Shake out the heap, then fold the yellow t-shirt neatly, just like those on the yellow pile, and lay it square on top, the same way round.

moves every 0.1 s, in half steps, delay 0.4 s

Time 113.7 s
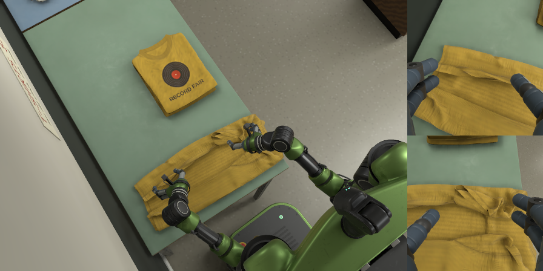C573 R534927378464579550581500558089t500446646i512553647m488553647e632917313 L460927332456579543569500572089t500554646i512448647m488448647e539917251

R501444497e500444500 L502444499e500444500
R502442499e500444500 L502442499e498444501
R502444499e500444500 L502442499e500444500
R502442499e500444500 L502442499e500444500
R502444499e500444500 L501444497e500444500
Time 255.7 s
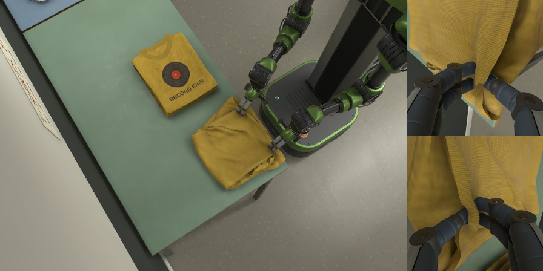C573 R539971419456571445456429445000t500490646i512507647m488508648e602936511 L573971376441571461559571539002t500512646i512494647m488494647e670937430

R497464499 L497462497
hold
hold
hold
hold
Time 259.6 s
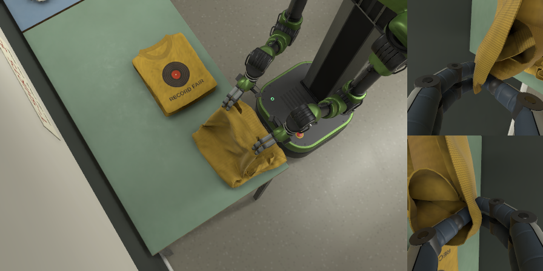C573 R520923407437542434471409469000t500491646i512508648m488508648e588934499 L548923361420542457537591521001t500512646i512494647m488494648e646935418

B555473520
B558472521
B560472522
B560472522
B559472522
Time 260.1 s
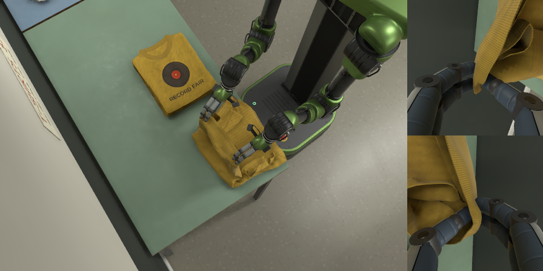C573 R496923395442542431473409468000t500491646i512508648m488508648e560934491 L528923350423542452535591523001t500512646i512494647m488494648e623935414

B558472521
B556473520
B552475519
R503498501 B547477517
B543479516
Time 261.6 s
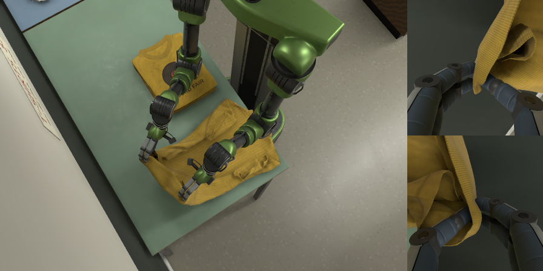C573 R439924355455542421479409463000t500491646i512508648m488508648e482934459 L478924316433542439531591529001t500512646i512494647m488494648e558936395

hold
hold
hold
hold
hold
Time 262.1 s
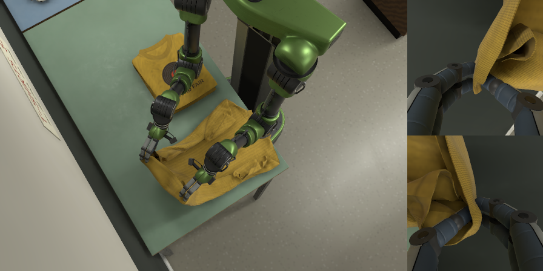C573 R439924355455542421479409463000t500491646i512508648m488508648e482934459 L478924316433542439531591529001t500512646i512494647m488494648e558935395

hold
hold
R491516493507502495500 L488516490506502493500
R483534483514502491500 L474534476510502488500
R473550474521504488500 L463550465515502482500
R470556471523504487500 L459556460518504478500
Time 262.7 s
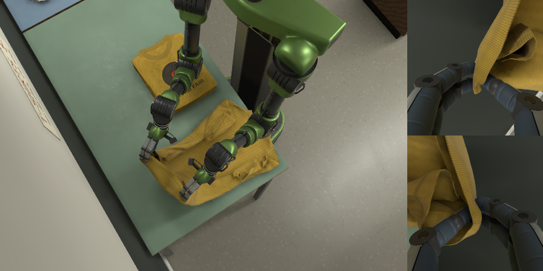C573 R439923355455542421479409463000t500491646i512508648m488508648e482934459 L478924316433542439531591529001t500512646i512494647m488494648e558936395

R470558471525506486500 L459556460518504478500
R470558471524504485500 L459556460518504478500
R472556472524504485500 L460556462518502478500
R472556472524504485500 L460556462518502480500
R473556474522504485500 L464556466518502480500
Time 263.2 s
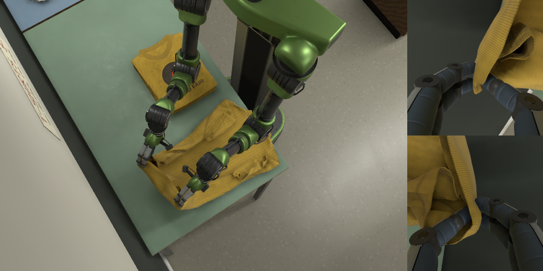C573 R435932351457554428472416454000t500490646i512507648m488508648e479932454 L472932311437554444540584535001t500512646i512494647m488494648e552934389

R476558475520504486500 L469556469516502481500
R479558478519504489500 L473556474515500482500
R482558479517504489500 L476556475513500484500
R482558479517504489500 L476558477513500484500
R482558479517502487500 L478558476513500484500
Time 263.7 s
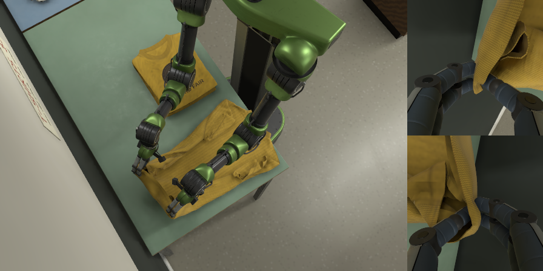C573 R429944345461569439462428442000t500490646i512507647m488508648e474927443 L464944303445569453552573544001t500512646i512494647m488494647e542928379

R482558479519502487500 L476558475515500484500
R482560479519502487500 L475558473515500482500
R482562479519504487500 L476562475515500482500
R482568479520504486500 L478568476516500481500
R482570481522504485500 L479570478516500481500
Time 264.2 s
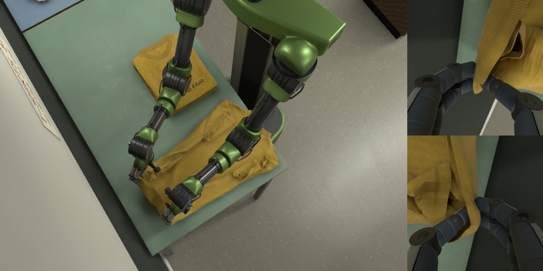C573 R425957340466579449456439435000t500490646i512507647m488508648e470922435 L459957297453579460560561551001t500512646i512494647m488494647e535922372

R485568482522502485500 L480568480516500481500
R489550489515502488500 L486550486511500485500
hold
hold
R502506506502500499500
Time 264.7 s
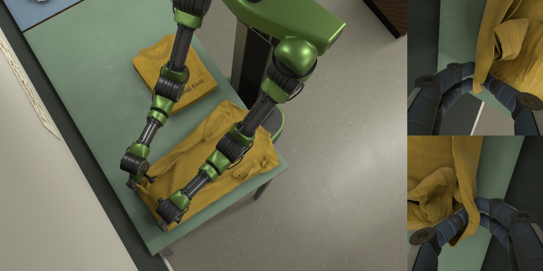C573 R421971335473589462449454428000t500490646i512507647m488507648e464912424 L455971292464588470567547557001t500512646i512494647m488494647e525911362

hold
hold
hold
hold
hold
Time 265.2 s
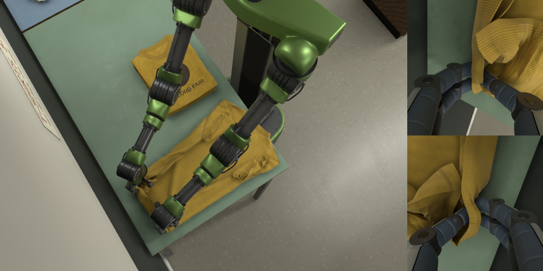C573 R421975334476591467446459426000t500490646i512507647m488507648e460904418 L453975291468591473570541559001t500512646i512494647m488494648e519902356

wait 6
Rt500524487i500482491m500480490 Lt500476488i500518491m500519490
Rt500512493i500493495m500491494 Lt500487493i500507495m500507495
Rt500494498i500508499m500507498 Lt500504498i500491498m500491498
Rt500486500i500515500m500515499 Lt500512500i500484500m500484499
Rt500484501i500516500m500516500 Lt500514501i500483501m500484500
Rt500483501i500511500 Lt500515502i500487501m500487501
Rt500485502i500504500m500505500 Lt500514502i500495500m500495500
Rt500486502m500501500 Lt500513502m500499500
Rt500487502 Lt500513502i500501500m500501500
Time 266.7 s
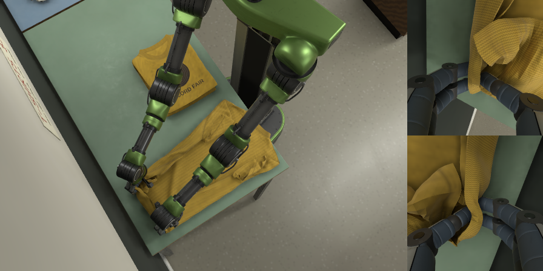C573 R420976334476592467446460426008t500488644i512513646m488513646e460903417 L453976290469591473570541559009t500513644i512487646m488487646e518901356

Rt500487503 Lt500512503
Lt500512503
hold
hold
R500504504t500484503i500504500m500503500 L501504504t500515503i500497500m500497500
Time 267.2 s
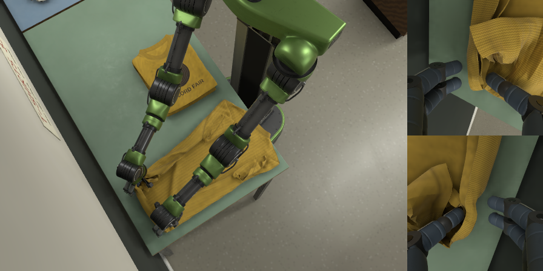C573 R420975334476591467446459426029t500477644i512523647m488524647e460903417 L453975290469591473570541559029t500522644i512476647m488476647e518901355

R496500501t500480503i500507500m500506500 L498500501t500520502i500493500m500493500
R494496500t500479502m500506500 L496496500t500521502
R492492501498500501500t500481501 L496492500t500520501i500496500
R497478503493500505500 L499476503496500506500
R502460506488500509500 L505458507492500512500
R507444508483500513500t500494501 L510442509487500516500t500506501
R509432507480502514500t500503500 L512432508485498518500t500497500
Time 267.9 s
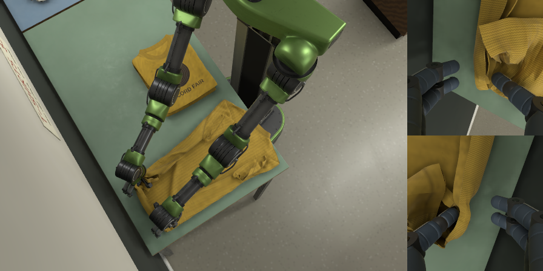C573 R420973333476591467446459426042t500469646i512529647m488528647e459902416 L452973290469591473570541559042t500531645i512472647m488472647e517900355

R510442503480510514500t500512500 L511442500489488521500t500488500
R508456493479518512500t500513499 L509456490493476522500t500487499
R509468484480526510500 L508468482500468523500
R511470483479528508500t500505499 L509472478502464523500t500495499
R514470486481530505500 L514472480505462524500
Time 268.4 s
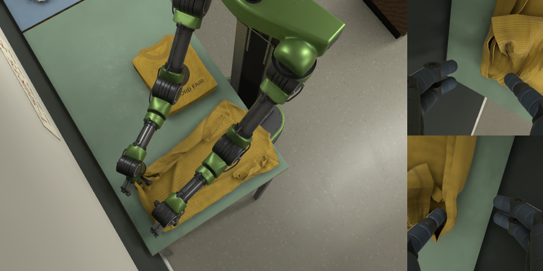C573 R419966333471587460449451430058t500455647i512530647m488530647e462910422 L452965290463587468566549556058t500545647i512470647m488470647e523908360

R516468492480530503500 L517468483505462524500
R518466496479530501500 L519466489507464523500
R520466497478530499500 L520466490506466521500
R522466501478530499500 L523466493508466521500
R523464504478530498500 L525466497508466521500
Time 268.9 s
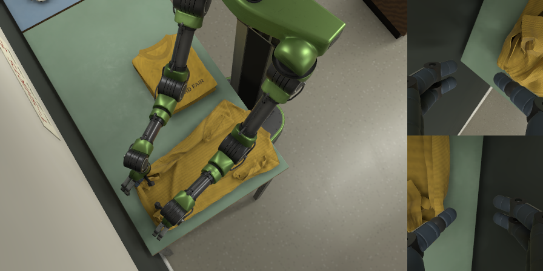C573 R421958331459579455442439446045t500468645i512530647m488530647e466914426 L454958286457580459545559567045t500532645i512470647m488470647e528913361

R526464507478528498500 L526464501510468522500
R528462511477528496500 L529462502510468522500
R531460514478528493500 L531462508510470522500
R530460519478528491500 L532462512510470522500
R534460522478528491500 L533462515512472521500
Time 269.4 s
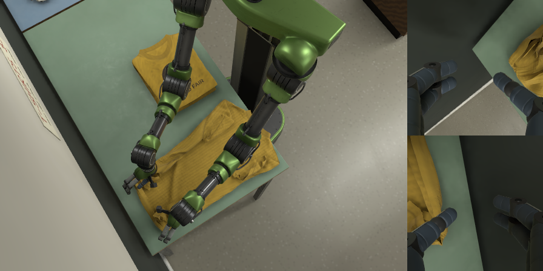C573 R424951330449572454433432469044t500469645i512530647m488530647e470918430 L458951284457576452518560578044t500531645i512470647m488470647e533916362

R534460523478528491500 L532460518512472521500
R536460527479526489500 L534460522513474519500
R537460531478526487500 L535458525513474519500
R539462535479526484500 L536458529513476519500
R541460536479526484500 L538458533513476519500
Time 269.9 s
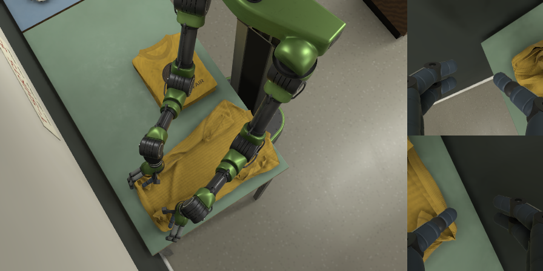C573 R430943332442567454426433493044t500469645i512530647m488530647e474922435 L464944284456573448491555583044t500531645i512470647m488470647e539921365

R543460540479524484500 L539460537513478519500
R543460542478524482500 L541458540515478518500
R544462543478522482500 L540458545515480518500
R545462545480522480500 L541458547515480518500
R546460549479522478500 L542460550515482518500
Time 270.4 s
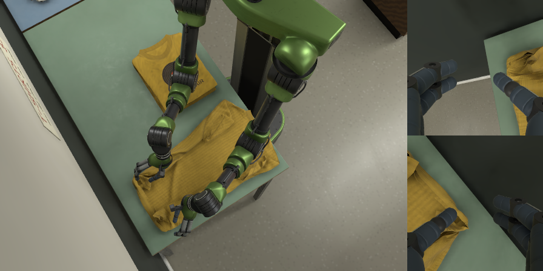C573 R438936338440566455422440517044t500469645i512530647m488530647e478926441 L471936289456572447470544584044t500531645i512470647m488470647e544925369

R547460551479522478500 L541460553517484517500
R547460553481520477500 L541458557516484515500
R551460556480520475500 L542458561516486515500
R551460558481518473500 L542458566516486515500
R552460560481518473500 L543460569516488515500
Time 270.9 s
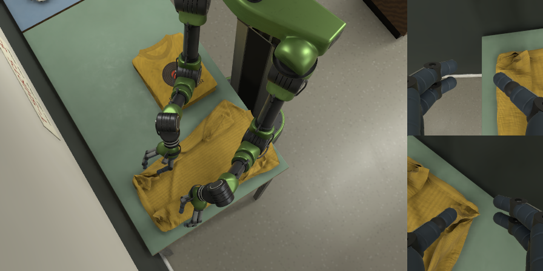C573 R447928346441567455419455538044t500469645i512530647m488530647e482930448 L479928297455572448453530583044t500531645i512470647m488470647e550929374

R551462562481516473500 L544462571516488513500
R553460563481516473500 L542462574516490513500
R554460565483514470500 L542462578517492511500
R552462564483514472500 L539464577517492511500
R536474546488510479500 L528474558
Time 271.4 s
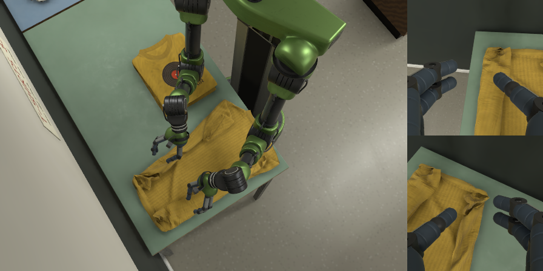C573 R457920357447571453419476554044t500469645i512530647m488530647e485933456 L488920309452573451442515580044t500531645i512470647m488470647e556932381

R521486526
hold
R501498504
hold
hold
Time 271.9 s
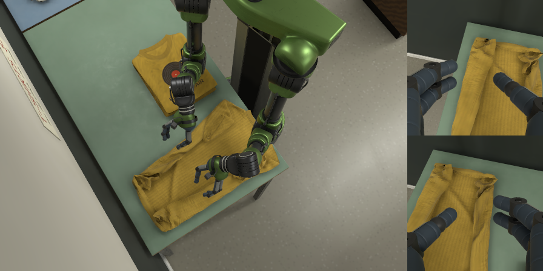C573 R468913369456574449423498563044t500469645i512530647m488530647e487935465 L496913324449574456436501577044t500531645i512470647m488470647e561934387

hold
L501498504
R500498504
hold
hold
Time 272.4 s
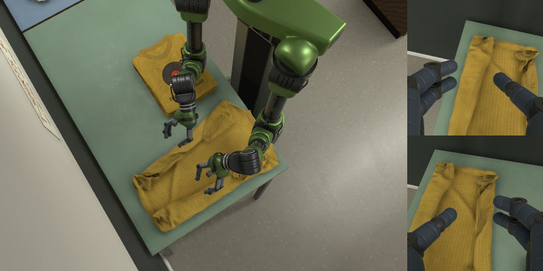C573 R468912370457574449423500564044t500469645i512530647m488530647e487936466 L496912325449574457436500577044t500531645i512470647m488470647e561935388

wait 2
B495502498
B487507495
B478512492
B470516490
B462520487
B455523484
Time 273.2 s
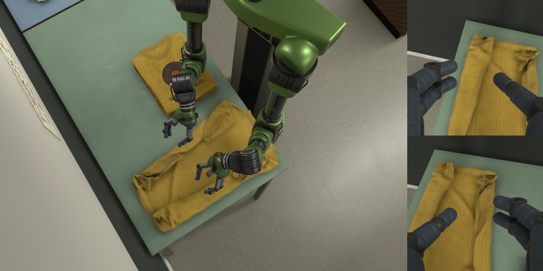C573 R468912370457574449423500564044t500469645i512530647m488530647e488936466 L496912326449575457436500577044t500531645i512470647m488470647e562935388

B450526482
B446529480
B443530479
B441531479
R503498501 B441531479
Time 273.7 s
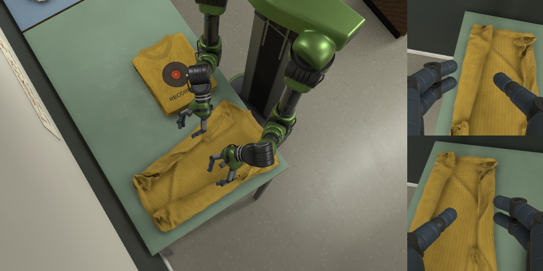C573 R484912381455574451426500568044t500469645i512530647m488530647e507936476 L510912335447574459439500579044t500531645i512470647m488470647e578935394

B442531479
B445529480
B449527482
B455524484
B461521486
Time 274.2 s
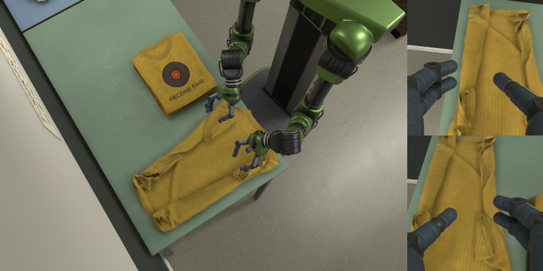C573 R512912397451574454432500573044t500469645i512530647m488530647e542936489 L534912349444574463446500584044t500531645i512470647m488470647e606935403

B468517488
B476512491
B485508494
L496500501500500500500 B493503497
hold
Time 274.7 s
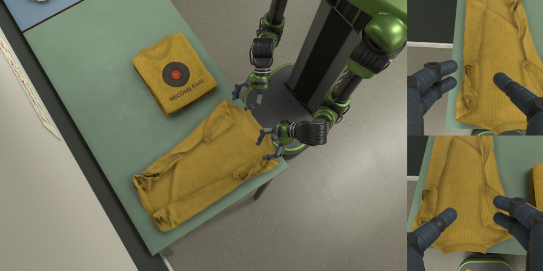C573 R537912408448574458437500578044t500469645i512530647m488530647e573936499 L556912359442574467451500587044t500531645i512470647m488470647e631935408

hold
hold
L503498503
hold
hold
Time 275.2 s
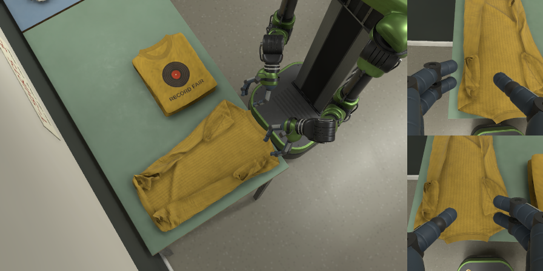C573 R543912411447574459439500579044t500469645i512530647m488530647e582936501 L561912362441574469453500588044t500531645i512470647m488470647e637935409

hold
hold
hold
hold
hold
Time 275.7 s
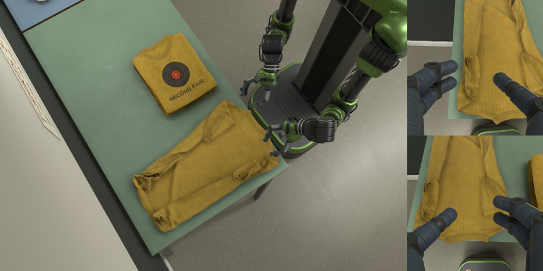C573 R543912411447574459439500579044t500469645i512530647m488530647e582936501 L561912362441574469453500588044t500531645i512470647m488470647e637935410

R485504501504494511500t500503500i500497500m500497500 L504500492
R468510499511488524500t500505499i500496499m500496499 L506500483500498500500
R454516498516484532500t500503500i500497500m500498500 L507502474500496500500
R452516497517482534500t500505499i500495499m500495499 L508502471
R452516499517480534500t500500501i500500501m500500501 L508502471500496500500
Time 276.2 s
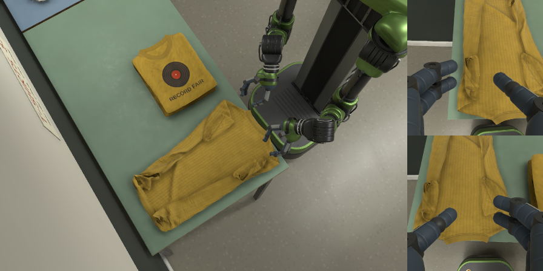C573 R543912411447574459438500579044t500469645i512530647m488530647e582936501 L561912362441574469453500588044t500531645i512470647m488470647e637935410

R455516500519478534500m500501500 L511502472498496501500
R457518499519478534500i500502500m500502500 L511502472498496501500
R459518498519476534500t500499500 L511502472500496500500
R461518498520476531500 L511502472500496500500
R461518498520476531500 L511502472500496500500
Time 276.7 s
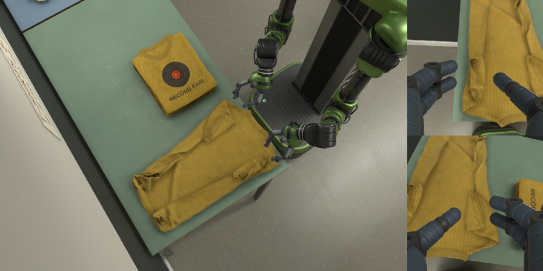C573 R534915411437566459432478570035t500474645i512526647m488526647e581936501 L562913356441574467451500587044t500531645i512470647m488470647e637934408

R464520496519474529500 L511502472
R466520495519474529500 L513502472500496500500
R469522497521472526500 L513502472498496501500
R471522498521472526500 L513500472498496501500
R471524498520472525500 L515502471500496500500
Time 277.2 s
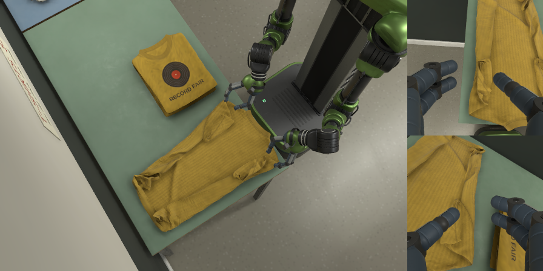C573 R525918410430557457429453553038t500472646i512527646m488527646e580936502 L564913350442574466449500586044t500531645i512470647m488470647e637934406

R473526497522472524500 L516502473499496498500
R476528498521470522500 L516502473499496498500
R478528499521470522500 L516502473498496501500
R480530499520468520500 L516500473500496500500
R483530500522468519500 L516500473500496500500
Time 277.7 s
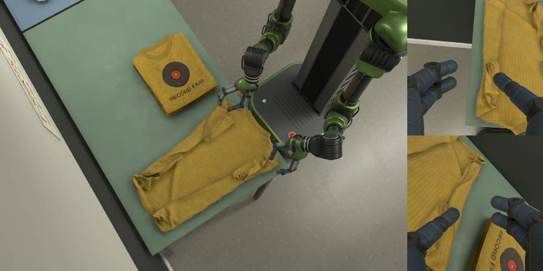C573 R519923408429550450432434532038t500472646i512527646m488527646e579936502 L567914344443574464447500585044t500531645i512470647m488470647e638933403

R484532502522468518500 L517500472500496500500
R485534501522468518500 L517502472498496501500
R488536502521466516500 L517502472498496501500
R491538503521466516500 L518502474500496500500
R492538507520466514500 L518500474500496500500
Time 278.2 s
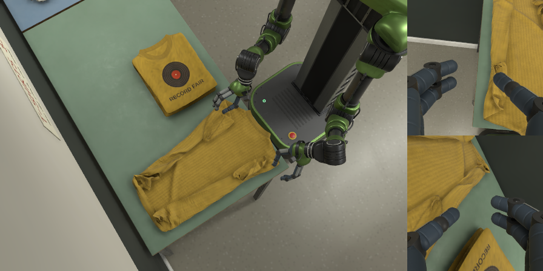C573 R514929407434548443438422506038t500472646i512527646m488527646e579936503 L570915338444574463445500583044t500531645i512470647m488470647e638933401

R494540507521466511500 L518500474500496500500
R496540508521464509500 L518500474500496500500
R497540510521464509500 L518500474498496501500
R500542513521464509500 L518500474498496501500
R501542515520464508500 L520502473498494501500
